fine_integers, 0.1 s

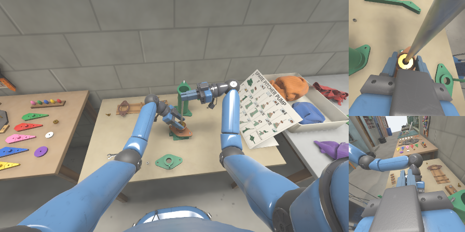R 589 -108 327, 0 99 -16, 100 0 0, 7. L 587 -106 117, -18 -69 -70, -97 26 0, 50. Base. Camera 106 -9 786, 63 -7 -78, -11 -99 0
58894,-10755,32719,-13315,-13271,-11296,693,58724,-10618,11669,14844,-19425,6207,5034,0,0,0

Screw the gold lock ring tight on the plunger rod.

58927,-10774,32720,-13361,-13375,-11277,9,58790,-10625,11676,15587,-18970,6516,5634,-22,-19,-4
